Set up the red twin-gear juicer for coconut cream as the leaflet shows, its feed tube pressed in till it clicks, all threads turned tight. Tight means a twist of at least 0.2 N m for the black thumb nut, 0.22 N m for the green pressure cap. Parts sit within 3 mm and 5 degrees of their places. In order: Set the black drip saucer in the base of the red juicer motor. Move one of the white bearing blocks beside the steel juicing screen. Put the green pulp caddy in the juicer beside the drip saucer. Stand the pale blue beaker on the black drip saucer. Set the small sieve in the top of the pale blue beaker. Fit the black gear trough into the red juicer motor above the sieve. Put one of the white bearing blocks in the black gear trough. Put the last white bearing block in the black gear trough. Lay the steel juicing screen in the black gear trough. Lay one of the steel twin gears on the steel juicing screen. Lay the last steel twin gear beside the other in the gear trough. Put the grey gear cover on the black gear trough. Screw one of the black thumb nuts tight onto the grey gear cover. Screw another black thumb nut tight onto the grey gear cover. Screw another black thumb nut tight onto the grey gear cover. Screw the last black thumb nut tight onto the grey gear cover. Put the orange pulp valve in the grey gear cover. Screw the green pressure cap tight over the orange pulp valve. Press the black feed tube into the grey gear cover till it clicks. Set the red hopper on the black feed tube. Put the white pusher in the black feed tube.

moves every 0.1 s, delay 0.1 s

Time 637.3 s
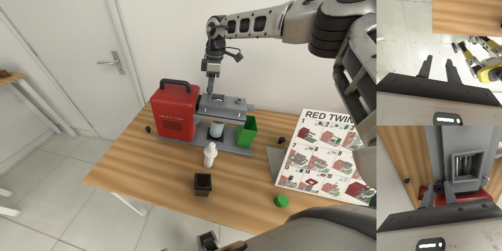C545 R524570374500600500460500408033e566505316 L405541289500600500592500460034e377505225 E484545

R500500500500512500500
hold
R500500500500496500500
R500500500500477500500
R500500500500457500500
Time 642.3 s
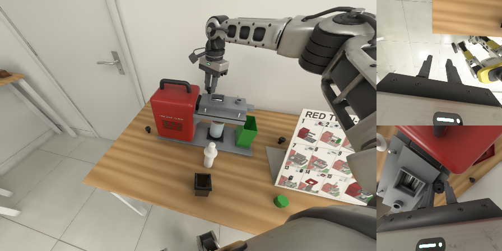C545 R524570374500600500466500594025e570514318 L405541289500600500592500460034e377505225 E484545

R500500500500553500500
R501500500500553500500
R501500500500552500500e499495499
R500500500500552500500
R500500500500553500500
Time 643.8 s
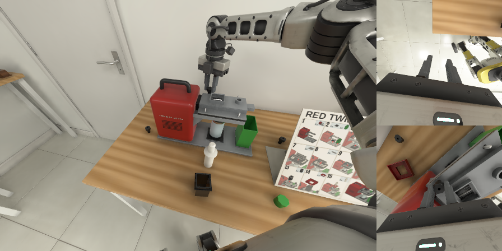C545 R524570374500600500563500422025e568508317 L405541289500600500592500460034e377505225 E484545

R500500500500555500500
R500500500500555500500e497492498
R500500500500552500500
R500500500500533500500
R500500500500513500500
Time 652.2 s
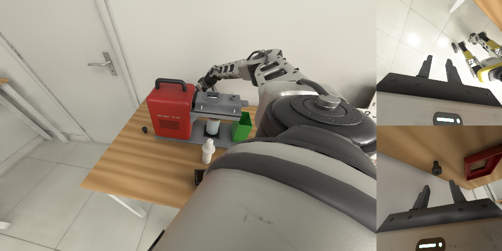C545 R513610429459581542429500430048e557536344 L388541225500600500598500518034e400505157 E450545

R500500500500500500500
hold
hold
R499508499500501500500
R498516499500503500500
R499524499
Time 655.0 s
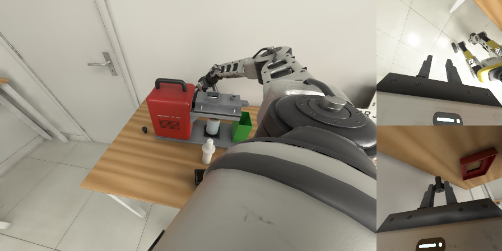C545 R513596423455581538435500424025e567530340 L388541225500600500598500518034e400505157 E450545

R500437480499487500500
R501437479500487500500
R501437478500486500500
R501437478500486500500
R501438478499486500500
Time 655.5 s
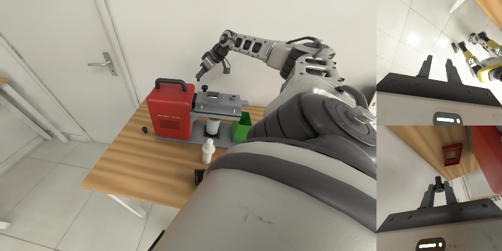C545 R514566413448581528453500412025e577528334 L388541225500600500598500518034e400505157 E450545

R501440478499487500500
R500450481500489500500
R500463485500491500500
R500480491
R500493497499498500500
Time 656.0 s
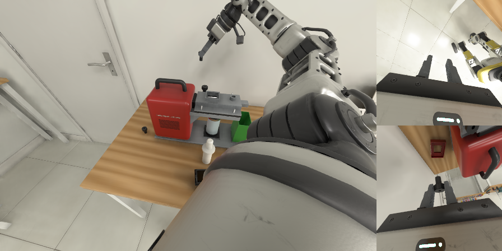C545 R515540404444581518471500404025e576525335 L388541225500600500598500518034e400505157 E450545

hold
hold
B499500499
B491500490
B478501474
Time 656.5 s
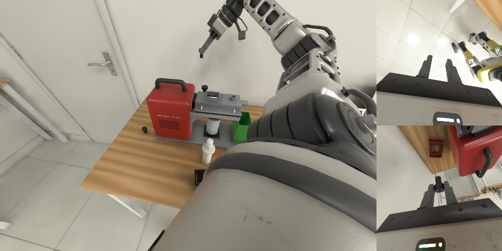C545 R515539403444581517471500404025e577525334 L388541225500600500598500518034e401505157 E450545

B462501457
R505499498 L503498499 B451502444
R504499499 L502499500 B445503438
B445503438
R499499499 B451503445
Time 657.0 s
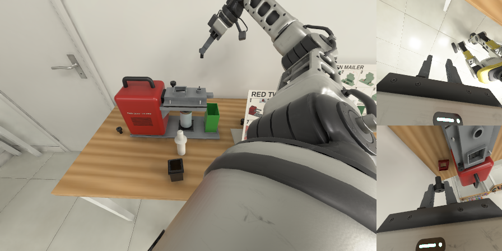C545 R515539403444581517471500404025e575525335 L388541225500600500598500518034e400505157 E450545

B462502456
B477501472
R496501501 B492500488
R495501502 L498501500 B502500492
L498501500 B507500483
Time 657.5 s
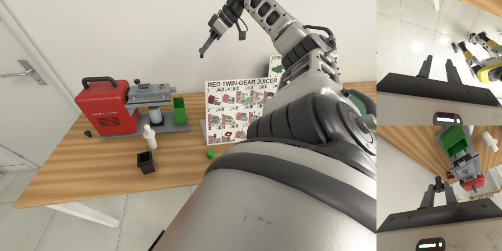C545 R514539403444581517471500404025e575525336 L388541225500600500598500518034e400505157 E450545

B509500469
R503501500 B511500457
B513499447
R501500500 L500500501 B515499438
L500500502 B516499431
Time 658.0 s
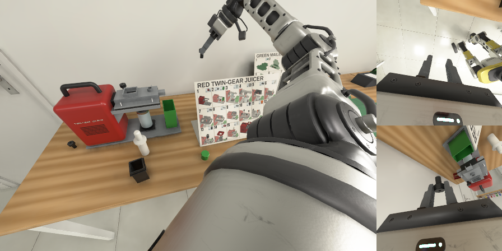C545 R515539403444581517471500404025e575525335 L388541225500600500598500518034e400505157 E450545

B518499426
B519498424
B520498423
B519498423
R501500500 B518499425
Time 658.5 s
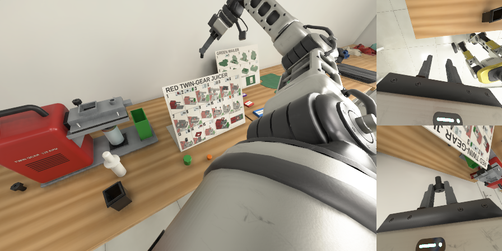C545 R515539403444581517471500404025e575525335 L388541226500600500598500518034e400505157 E450545

B517499430
B516499437
R499500500 B514499446
B511500455
R499500499 B508500466
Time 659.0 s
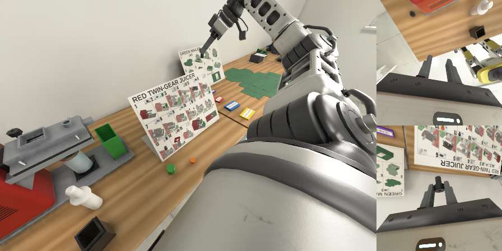C545 R515539403444581517471500404025e575525335 L388541225500600499598500518034e400505157 E450545

L500500498 B505500478
R499500500 B503500490
R498500500 L500500498
L500500499
hold
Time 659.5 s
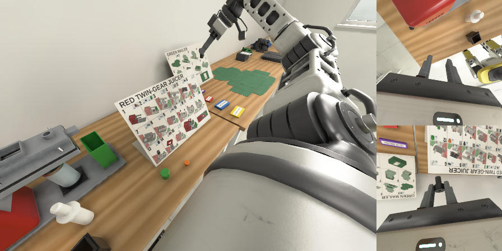C545 R514540403444581517471500404025e575525335 L388541225500600500598500518034e400505157 E450545

hold
hold
hold
hold
E511500
E534500
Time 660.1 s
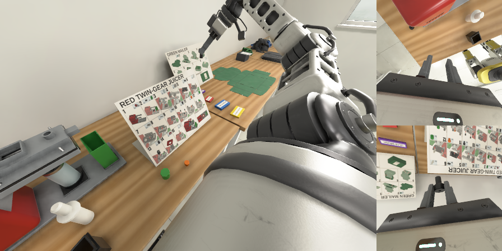C545 R516540403444581517471500404025e576525335 L388541226500600500599500517034e400505158 E450545

E566500
E599500
E626500
E645500
E654500
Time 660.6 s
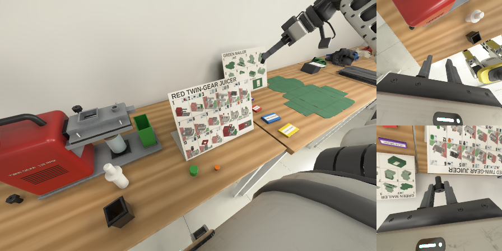C545 R601540373460581543427500432025e619525284 L401541283500600500594500466034e378505217 E480545

E652500
E639499
E617499
E586500
E551500
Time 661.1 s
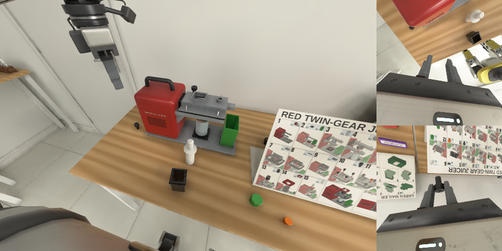C545 R671540273498581559400500496025e626525193 L461541335500600500549500413034e401505301 E521545

hold
hold
hold
hold
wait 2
R488498507500497500500
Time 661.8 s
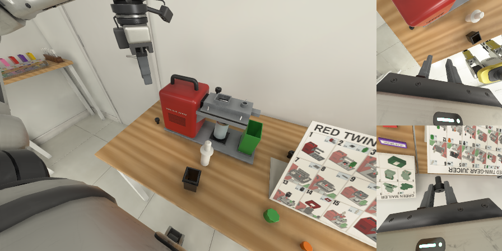C545 R674540258502581559400500505025e623525183 L470541338500600500541500409034e407505309 E526545

R475497516500493500500
R462496524500489500500
R453496530500485500500
R448497532500483500500
R446498533500482501500
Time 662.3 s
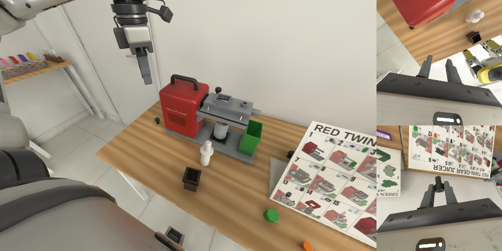C545 R653538271490581558401500483025e623524185 L470541338500600500541500409034e407505309 E526545

R446500533500481501500
R447501533500481500500
R447502532501480500500e504489522
R446503532501479501500
R446505531500479500500
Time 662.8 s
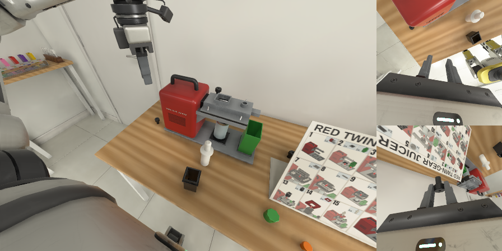C545 R624539289470581550414500448025e625520195 L470541338500600500541500409034e407505309 E526545

R447507531500480500500
R448508531500480501500
R448510531500480501500
R449511531501480500500e496492542
R449512530501480500500
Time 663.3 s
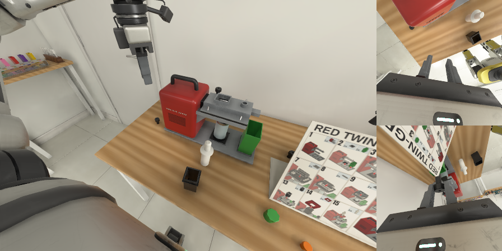C545 R598543304454581537437499422025e625516216 L470541338500600500541500409034e407505309 E526545

R449513530500481500500
R450515530500481500500
R450516530501482500500
R450517530501483500500
R451516530500484500500
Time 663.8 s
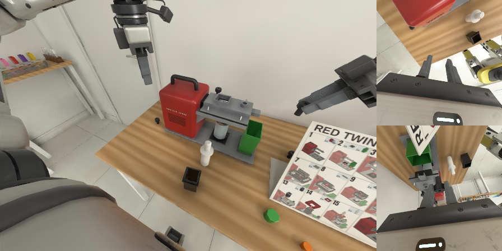C545 R570551320444581518468500405025e616516243 L470541338500600500541500409034e407505309 E526545

R452516529500485500500
R458517525501487500500
R466518520501490500500
R481519512500495500500
R493518505500498500500
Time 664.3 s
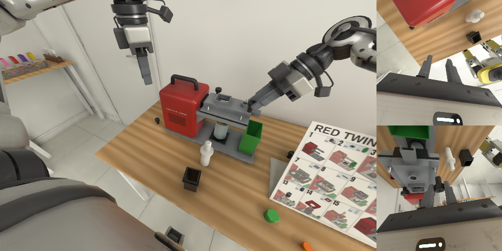C545 R547561333442581504492499400025e602521262 L470541338500600500541500409034e407505309 E526545

R500512501
hold
hold
hold
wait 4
R500501500500500501500
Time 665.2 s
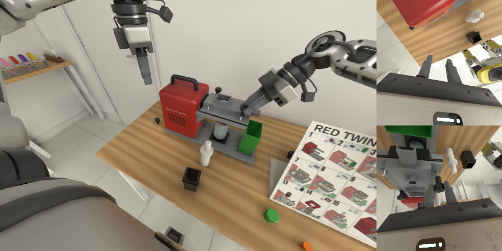C545 R547564333441581504493500400025e601522263 L470541338500600500541500409034e407505309 E526545

R500504500
R500507500
R500508500
R500508500
R500506500
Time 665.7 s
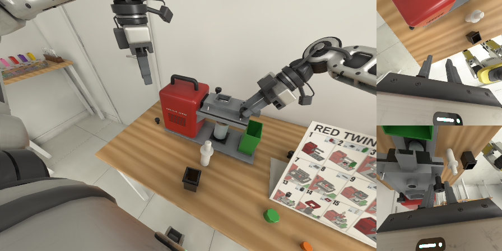C545 R547568333441580504493500400025e602524262 L470541338500600500541500409034e407505309 E526545

R500505500
hold
hold
hold
hold
R500499501499500500511
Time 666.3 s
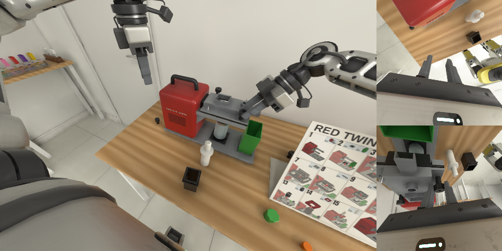C545 R547569333441581504493500400026e602525263 L470541338500600500541500409034e407505309 E526545

hold
R500500500500500500500
hold
R500500499500500499500
R500501500499500493500
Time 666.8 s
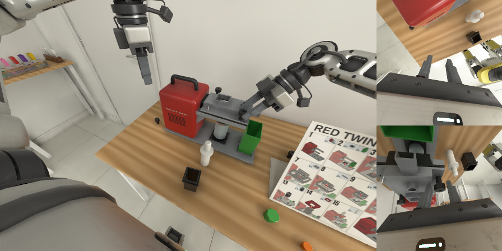C545 R547569334441581504493499400036e601525263 L470541338500600500541500409034e407505309 E526545

R500501500499500487500
R500501500499500484500
R500501500499500483500
R500500500499500482500
R500500500499500483500
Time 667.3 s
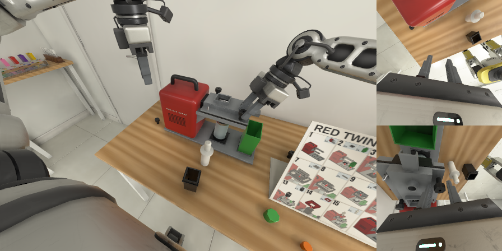C545 R547569333467594502493500400036e595516266 L470541338500600500541500409034e407505309 E526545

R500500500499500483500e481481508
R501500500499500483500
R501499500499500483500
R500499500499497485500
R500499500500479490500
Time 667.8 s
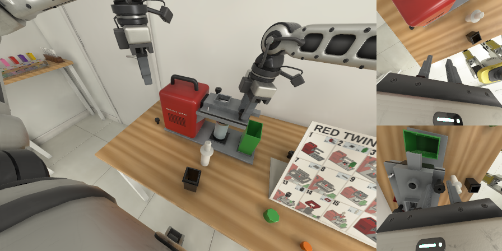C545 R547569333496600500494500400036e585508271 L470541338500600500541500409034e407505309 E526545

R500500500501459496500
R500501500500449500500
R500500500500447500500
R500500500500447500500
R500500499500447500500
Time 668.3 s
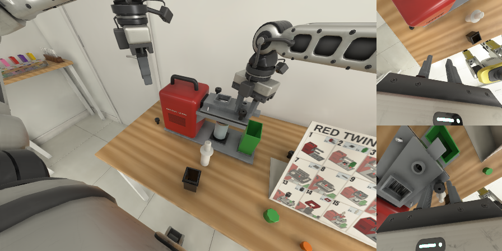C545 R547569333500600500574500432036e584511272 L470541338500600500541500409034e407505309 E526545

R501500500500448500500
R500500500500448500500
R500501500500447500500
R500500500500447500500
R500500500500448500500
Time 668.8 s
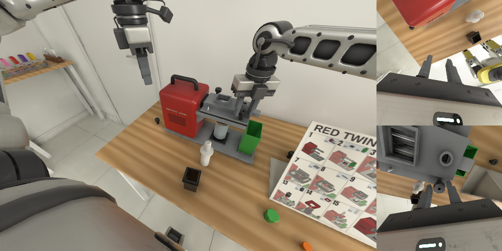C545 R548569333500600500597500524036e585514272 L470541338500600500541500409034e407505309 E526545

R500500500500448500500
R500500500500447500500
R500500500500447500500
R500500500500447500500
R500500500500447500500
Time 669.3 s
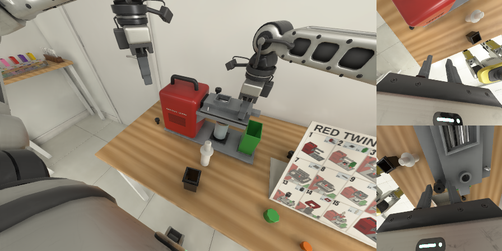C545 R548569333500600500525500597036e586516272 L470541338500600500541500409034e407505309 E526545

R499500500500448500500
R500500500500448500500
R500500500500447500500
R500500500500447500500
R500500500500447500500
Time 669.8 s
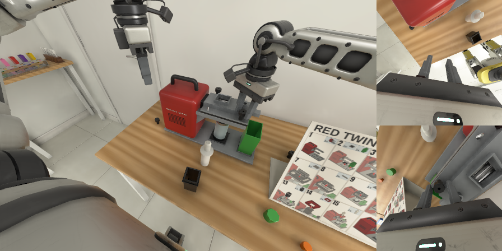C545 R548569333500600500433500575036e586518272 L470541338500600500541500409034e407505309 E526545

R500500500500448500500e499500501
R500500500500448500500
R500500500500451500500
R500500500500469500500
R500500501500489499500
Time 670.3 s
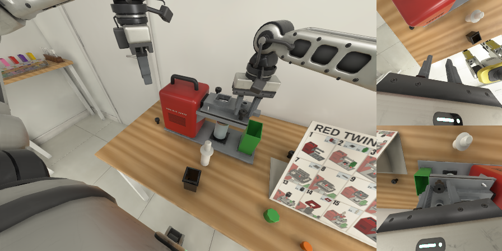C545 R548569333500600500400500509036e586519272 L470541338500600500541500409034e407505309 E526545

R500500500500498499500
R500500500500500500500
hold
R500500500500500500465
R500500500500500500500
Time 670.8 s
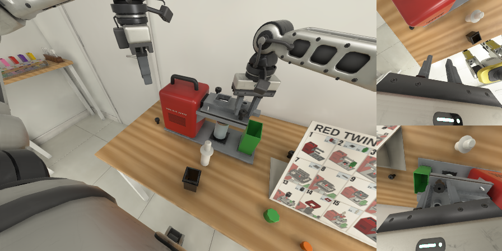C545 R548569333500600500400500507025e586519272 L470541338500600500541500409034e407505309 E526545

hold
hold
R500500500500504500500
R500500500500523500500
R500500500500543500500
R500500500500552500500
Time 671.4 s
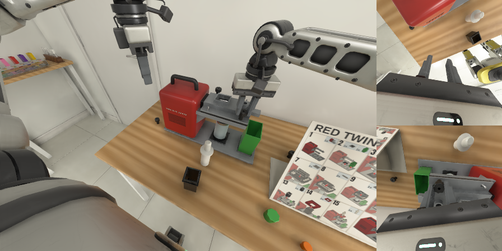C545 R548569334500600500405500530025e586518272 L470541338500600500541500409034e407505309 E526545

R500500500500554500500
R500500500500555500500
R500500500500555500500
R500500500500554500500e499493499
R499500500500554500500
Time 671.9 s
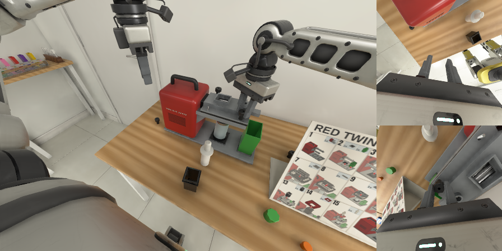C545 R548569333500600500484500599025e586516272 L470541338500600500541500409034e407505309 E526545

R499500500500554500500
R499500500500555500500
R500500500500555500500
R500500500500554500500
R500500500500554500500
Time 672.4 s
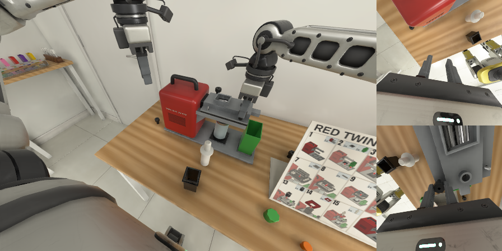C545 R548569333500600500569500573025e585514272 L470541338500600500541500409034e407505309 E526545

R500500501500555500500
R500500501500555500500
R500500501500555500500
R500500501500554500500
R500500501500554500500
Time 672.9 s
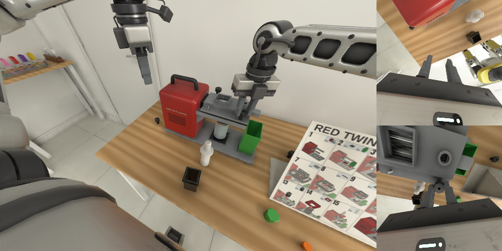C545 R548569333500600500595500470025e585512272 L470541338500600500541500409034e407505309 E526545

R500500501500555500500
R500500501500555500500e497491499
R500500501500554500500
R500500501500554500500
R500500500500555500500
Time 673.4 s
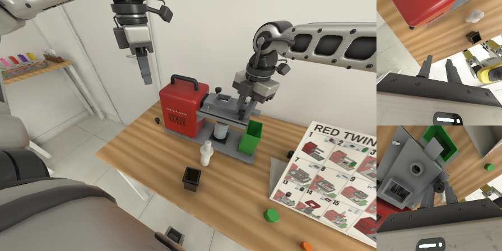C545 R547569333500600500525500403025e584509271 L470541338500600500541500409034e407505309 E526545

R500500500500555500500
R500500500500554500500
R500500500500551500511
R500500500500532500500
R500500500500512500500
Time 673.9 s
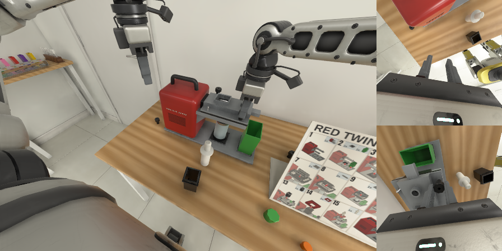C545 R547569333500600500441500419036e583506271 L470541338500600500541500409034e407505309 E526545

hold
R501500500500496500500
R500500500500477500500
R500500500500457500500
R500500500500448500500
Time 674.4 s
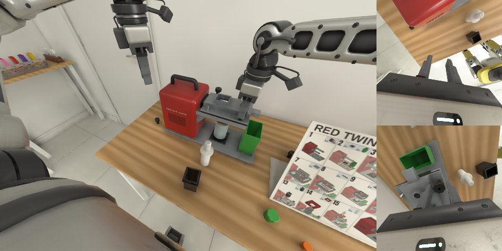C545 R547569333500600500460500409036e583507271 L470541338500600500541500409034e407505309 E526545

R500500500500446500500
R500500500500445500500
R500500500500445500500
R500500500500446500500
R500500500500446500500
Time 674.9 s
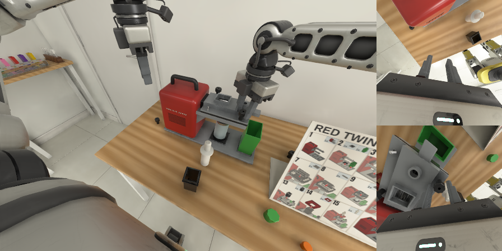C545 R547569333500600500556500417036e584511272 L470541338500600500541500409034e407505309 E526545

R501500500500446500500
R500500500500446500500
R500501500500446500500
R500500500500445500500
R500500500500445500500
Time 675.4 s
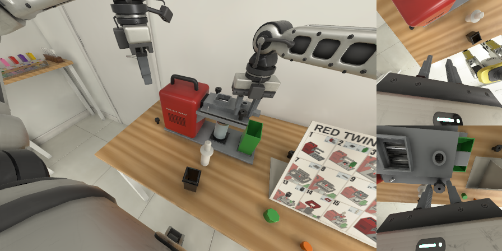C545 R548569333500600499600500503036e585514272 L470541338500600500541500409034e407505309 E526545

R500500500500446500500
R500500500500446500500e501501499
R500500500500446500500
R500500500500446500500
R500500500500445500500
